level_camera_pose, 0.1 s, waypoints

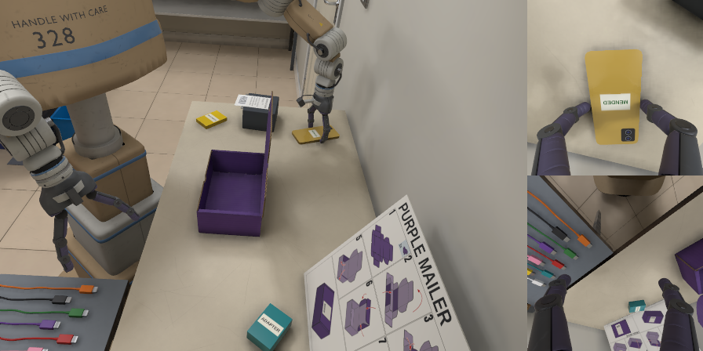R -278 572 446, 34 93 -13, 65 -14 75, 126, tips 0 -74 146, 0 74 147. L 222 687 1020, 0 100 0, -34 0 94, 73, tips 0 45 146, 0 -45 146. Base. Camera 702, 4 66 75, 100 -6 0
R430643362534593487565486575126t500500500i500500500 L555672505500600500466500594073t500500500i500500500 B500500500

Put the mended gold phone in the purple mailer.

R431643362536593487565486575126 L555672505500600500466500594056t500495500i500506501 B500500499
